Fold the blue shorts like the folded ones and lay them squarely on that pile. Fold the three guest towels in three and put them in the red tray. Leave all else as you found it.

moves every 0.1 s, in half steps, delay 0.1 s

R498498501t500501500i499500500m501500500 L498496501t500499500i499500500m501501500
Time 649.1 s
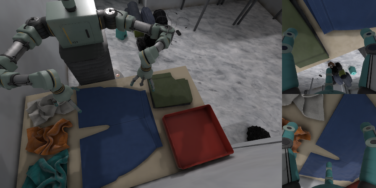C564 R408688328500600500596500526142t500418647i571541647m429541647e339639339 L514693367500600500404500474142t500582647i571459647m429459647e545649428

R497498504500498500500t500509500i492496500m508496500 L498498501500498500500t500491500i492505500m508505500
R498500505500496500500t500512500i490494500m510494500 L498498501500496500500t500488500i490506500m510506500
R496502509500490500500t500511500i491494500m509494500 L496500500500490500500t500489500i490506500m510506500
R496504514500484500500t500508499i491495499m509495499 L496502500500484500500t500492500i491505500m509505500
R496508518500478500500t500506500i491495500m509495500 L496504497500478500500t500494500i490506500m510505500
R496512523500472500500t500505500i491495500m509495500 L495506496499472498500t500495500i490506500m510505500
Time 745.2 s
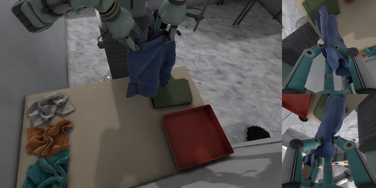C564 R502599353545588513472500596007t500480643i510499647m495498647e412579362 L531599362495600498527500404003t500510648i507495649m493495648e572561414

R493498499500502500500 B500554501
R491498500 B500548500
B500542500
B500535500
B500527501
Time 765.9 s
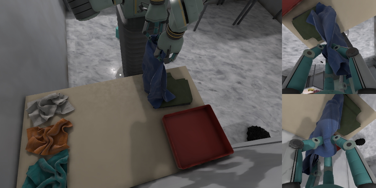C564 R522617380508596474596500527007t500480643i511498646m497498646e453574373 L529617351497599513404500474002t500510647i506494648m492496648e565570405

R471516497 L472518499
R471516497 L472516499
R471516497 L472514499
R470514498 L472514499
R470512498 L475514500
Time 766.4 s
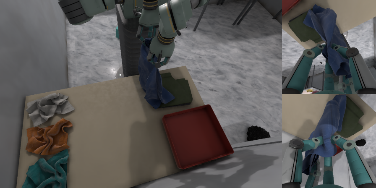C564 R515622379508596474596500527007t500480643i511498646m497498646e446578373 L522622350497599513404500474002t500510647i506494648m492496648e559574403

R474510498 L478512501
R478508498 L482508501
R484506500 L488504502
L493502504
R496500502
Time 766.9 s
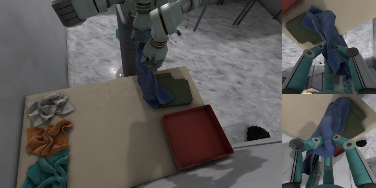C564 R509625377508596474596499527007t500480643i511498646m497498646e439581373 L517625348497599513404500474002t500510647i506494648m492496648e553577402

R500498504
hold
hold
hold
hold
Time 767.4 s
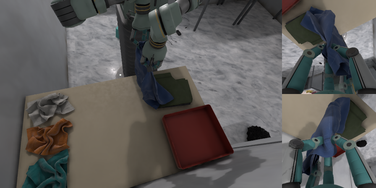C564 R509625377508596474596500527007t500480643i511498646m497498646e439581373 L516625348497599513404500474002t500510647i506494648m492496648e553577402

hold
R505498504 L506498506 B500499500
R507498505 L508498507 B500498500
R508498507 L511496508 B500497500
R508496507 L512496509 B500496500
R511496508500502500500 L512496509 B500495500
R514496508 L515498510 B500494500
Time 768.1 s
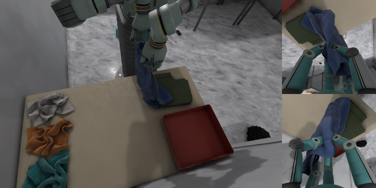C564 R509625377508596474596500527007t500480643i511498646m497498646e439581372 L516625348497599513404500474002t500510647i506494648m492496648e553577402

R518498508 L517498511 B500493500
R518498508 L522496511 B500492500
R520498507 L522496511 B500492500
R521496509 L522496511e521508497 B500491500
R525496512 L525498512 B500490500
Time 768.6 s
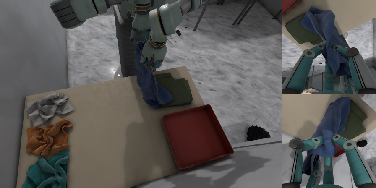C564 R508625377508596473597500526007t500480643i511498646m497498646e439580371 L516625348497599513404500474002t500510647i506494648m492496648e555575401

R525496512 L527498512 B500489500
R526496511 L527498512 B500489500
R529498512 L530496513 B500488500
R532498512 L532496512 B500487500
R533498514 L533496514 B500487500
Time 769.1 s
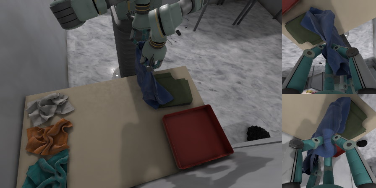C564 R508625377508596473597500526007t500480643i511498646m497498646e440580369 L516625348497599512404500474002t500510647i506494648m492496648e557575400

R532498512 L533498514 B500486500
R533498514 L535498515 B500486500
R534498513 L535496515 B500485500
R535496515 L535496515 B500485500
R537496514 L537496514 B500484500
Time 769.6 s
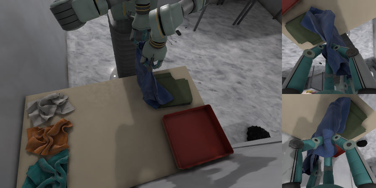C564 R508625377508596473597500526007t500480643i511498646m497498646e441579367 L516625348497599512404500474002t500510647i506494648m492496648e559574399

R537496514 L537496514 B500484500
R538498516 L540496515 B500483500
R538498516 L540498515 B500483500
R538498516 L540498515 B500483500
R540498515 L538496516 B500483500
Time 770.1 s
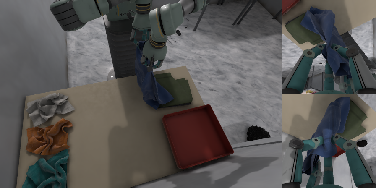C564 R509625377507596473597500526007t500480643i511498646m497498646e441578365 L517625348496599512404500474002t500510647i506494648m492496648e559574399

R540498515 L541496516 B500482500
R540498515 L541496516 B500482500
R540496515 L540498515 B500482500
R540496515 L540496515 B500483500
R540496515 L540496515 B500483500
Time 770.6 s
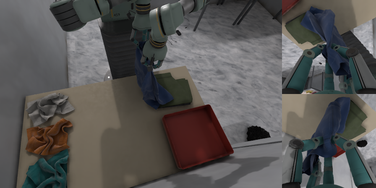C564 R509625377507596473597500526007t500480643i511498646m497498646e442578364 L517625349496599512404500474002t500510647i506494648m492496648e558573400

R540498515 L541496516 B500482500
R540498515 L540498515 B500482500
R537498514 L537498514 B500483500
R535498515 L537496514 B500483500
R538498516 L538496516 B500483500
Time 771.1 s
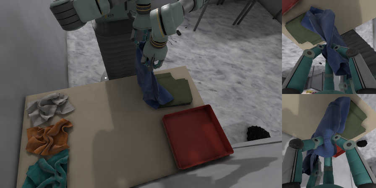C564 R509625377507596473597500526007t500480643i511498646m497498646e442577364 L517625349496599512404500474002t500510647i506494648m492496648e557573401

R535496515 L537496514 B500483500
R535496515 L534496513 B500484500
R534496513 L534496513 B500484500
R534498513 L533496514 B500485500
R532498512 L532496512 B500485500
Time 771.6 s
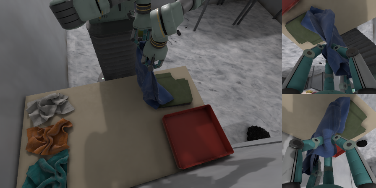C564 R509625377507596473597500526007t500480643i511498646m497498646e441577365 L517625349496599512404500474002t500510647i506494648m492496648e555572402

R529498512 L532496512 B500486500
R529496512 L529498512 B500486500
R527496512 L527498512 B500487500
R526498513 L526496511 B500488500
R524498510 L524496510 B500488500
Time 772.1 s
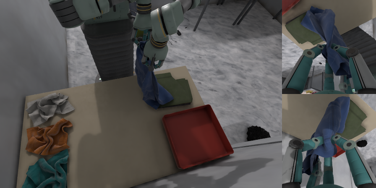C564 R510625377507596473597500526007t500480643i511498646m497498646e441576367 L518625349496599512404500474002t500510647i506494648m492496648e553572404

R524498510 L524496510 B500489500
R521496509 L521496509 B500489500
R519496510 L518496508 B500490499
R518496508 L518496508 B500491500
R515498508 L515496508 B500492500
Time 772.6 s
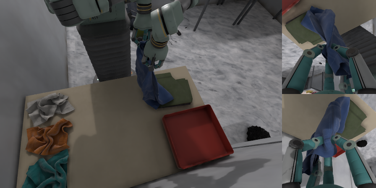C564 R510625378507596473597500526007t500480643i511498646m497498646e440576369 L518625349496599512404500474002t500510647i506494648m492496648e550572405

R515498508 L515496508 B500493500
R513498507 L513496507 B500494500
R510496506 L510496506 B500495500
R507496505 L510496506 B500495500
R505496504 L507496505 B500496500
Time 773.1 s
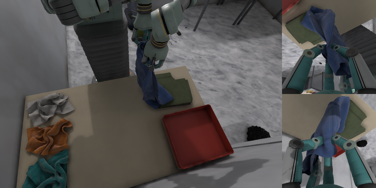C564 R510625378507596473597500526007t500480643i511498646m497498646e440576370 L518625349496599512404500474002t500510647i506494648m492496648e549572406

R503498505 B500497500
L500496504 B500498500
R500498504
L499496503
hold
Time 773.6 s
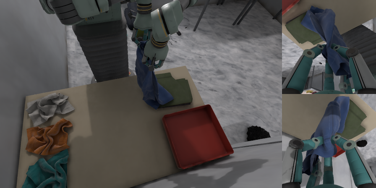C564 R510625378507596473597500526007t500480643i511498646m497498646e440577370 L518625349496599513404500474002t500510647i506494648m492496648e549572406

hold
hold
hold
hold
B500496500
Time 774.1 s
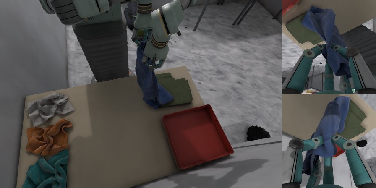C564 R510625378507596473597500526007t500480643i511498646m497498646e440577370 L518625349496599513404500474002t500510647i506494648m492496648e549572406

B500485500
R494496501 B500469500
B500457500
B500453500
B500459500
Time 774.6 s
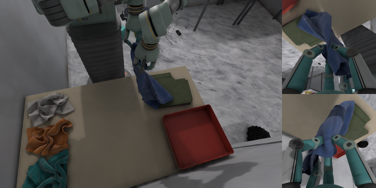C564 R498625374507596473597500526007t500480643i511498646m497498646e428576367 L505625345496599512404500474002t500510647i506494648m492496648e537572403

L505498504 B500472500
hold
hold
hold
hold
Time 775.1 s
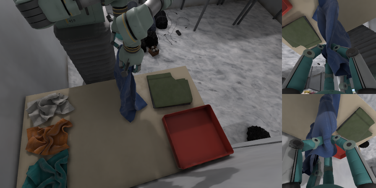C564 R487625371508596474597499526007t500480643i511498646m497498646e418577365 L495625342497599513404500474002t500510647i506494648m492496648e527572400

hold
hold
hold
hold
L508498507
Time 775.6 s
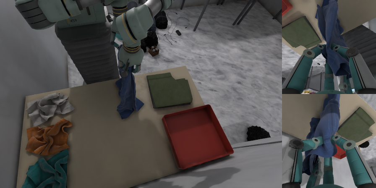C564 R486625371508596474597499526007t500480643i511498646m497498646e417576364 L494625342497599513403500474002t500510647i506494648m492496648e526572399

hold
hold
hold
L491496500
hold
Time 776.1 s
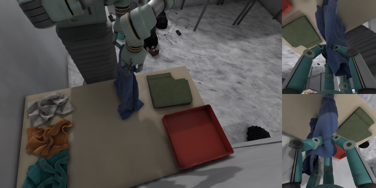C564 R488625372507596473596500526007t500480643i511498646m497498646e418576364 L496625343496599512404500474002t500510647i506494648m492496648e526572400

hold
R496500502 L496500502
R492504502 L494504501
R483512498 L483512498
R473520492 L473520492
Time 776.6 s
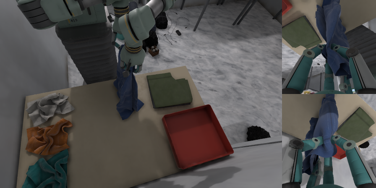C564 R488626371507596473596500526007t500480643i511498646m497498646e417577364 L496626343496599512404500474002t500510647i506494648m492496648e526573400

R462530489 L462530489
R455538488 L456536485
R452542487500500500500 L454540486
R452544487 L451542486500500500500
R450544488 L452544487
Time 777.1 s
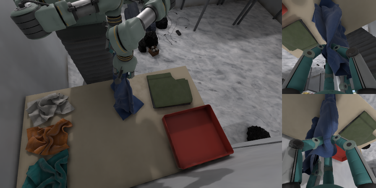C564 R479634368508596473596500526007t500480643i511498646m497498646e411582357 L487634340497599513404500474002t500510647i506494648m492496648e524577395

R450544488 L450544488
R449544489 L450542488
R450544488 L449542487500500500500
R449544489 L449542487
R448544488 L449544487
